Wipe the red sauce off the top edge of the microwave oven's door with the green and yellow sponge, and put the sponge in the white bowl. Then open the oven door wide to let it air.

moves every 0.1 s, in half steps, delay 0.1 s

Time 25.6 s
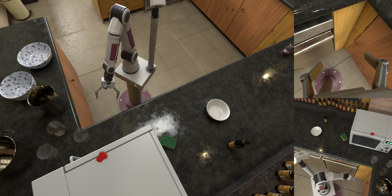C565 R425782380482587455403476492144

hold
R505496496498498501500
R516488489496496501497
R529468478490494503500
R544442465482490503496
R554410456474490503500
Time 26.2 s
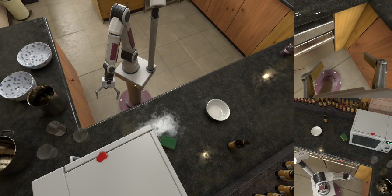C565 R427780378482586452404475490140

R562378452464490504500
R562354454457492503500
R562338460451494503496
R559330467449496502500
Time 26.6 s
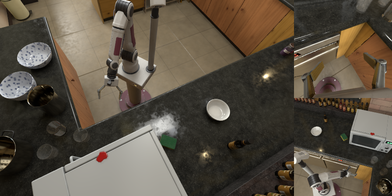C565 R435763371483576438405471491137

R560328475448496500500
R562328483449498497500
R566328490449498495496
R561350494455498494500
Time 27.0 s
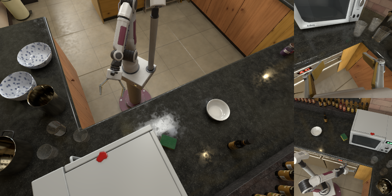C565 R443739367483558420405469497133

R553384496465498493500
R543418499477498492500
R537438498483498492500
R535446499486498494500
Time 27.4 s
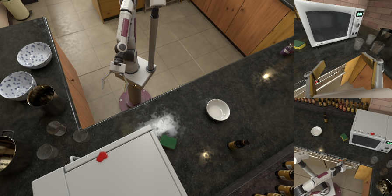C565 R451722367486543411404472502132

R533448499488500493500
R533450499488500495500
R544450494489500491497
R569452485492500488500
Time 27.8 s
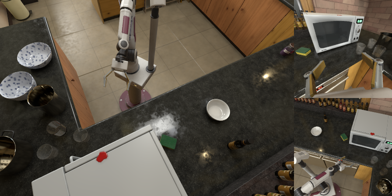C565 R456714366487537408403476503132

R595454474495498483495
R615466464499496482500
R625480456503496481500
R633490449506498484500
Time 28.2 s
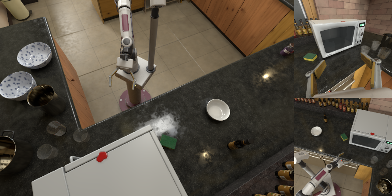C565 R468708362491535407401483504127

R643496440508500485500
R656500434509502489500
R668502431508504492500
R676500429507506494500
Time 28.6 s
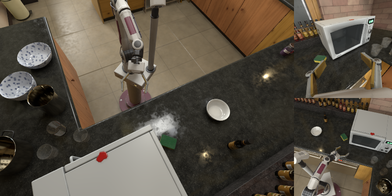C565 R489707353493540409401490504127

R681498428505510496500
R681496428503514497500
R676496425501516496500
R668498423501520496500
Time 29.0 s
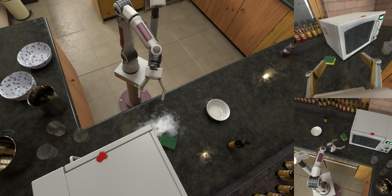C565 R515706342488543411401492509127

R651498422502522493500
R631500419504524493500
R608500419504524491500
R586502419506522490500
